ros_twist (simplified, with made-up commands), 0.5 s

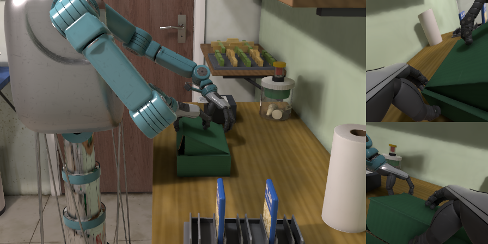R 378 16 120, 23 47 -85, 97 -17 17, 79, tips 15 -2 124, 22 90 125, 5 92 125. L 504 117 63, -13 -31 -94, -69 71 -14, 43, tips 15 -18 124, 21 -77 125, 4 -75 125. Base. Camera 62 -1384 702, 19 91 -37, 98 -20 1

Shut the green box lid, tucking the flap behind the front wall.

right_twist: {linear: {x: -0.022, y: 0.005, z: -0.023}, angular: {x: -0.05, y: -0.30, z: -0.01}}
right_gripper: {position: 0.061}
right_thumb: {thumb_x: 0.000, thumb_y: 0.002, thumb_z: 0.000}
right_index: {index_x: -0.002, index_y: -0.009, index_z: 0.000}
right_middle: {middle_x: 0.000, middle_y: -0.004, middle_z: -0.001}
left_twist: {linear: {x: 0.000, y: 0.000, z: 0.000}, angular: {x: 0.00, y: 0.00, z: 0.00}}
left_gripper: {position: 0.042}
left_thumb: {thumb_x: 0.000, thumb_y: 0.000, thumb_z: 0.000}
left_index: {index_x: 0.001, index_y: 0.004, index_z: 0.000}
left_middle: {middle_x: 0.000, middle_y: 0.000, middle_z: 0.000}
cmd_vel: {linear: {x: 0.000, y: 0.000}, angular: {z: 0.000}}
